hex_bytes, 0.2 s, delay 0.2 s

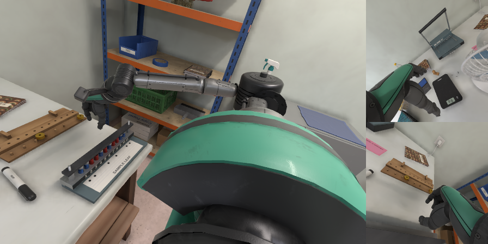R -216 370 465, -5 100 2, -84 -6 55, 24, tips 15 20 124, 15 74 125, 6 43 74, -10 40 64, -22 40 58. L -470 91 -188, 0 100 0, 95 0 -32, 96, tips 15 12 123, 21 -106 124, 4 -106 125, -13 -107 122, -28 -104 102. Base. Head -72 30. Camera 1223, 12 55 83, 98 -22 0

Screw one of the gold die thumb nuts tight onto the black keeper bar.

7C1A118687FC7E8948C0A8008008008008008008008008008008008008057F3814800800800800800800000800800800800800800800800800800800800800800800800800800800800
